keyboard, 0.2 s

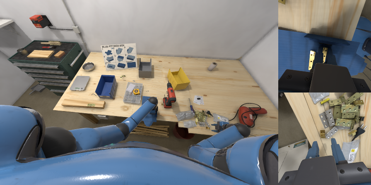R 619 800 180, 5 96 27, 20 -27 94, 35. L 130 858 338, 10 99 -1, -11 0 -99, 12. Base. Camera 1684, 0 83 55, 100 0 0

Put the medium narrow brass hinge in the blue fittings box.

R> a1 f19 w3 e2 x7 L> z11
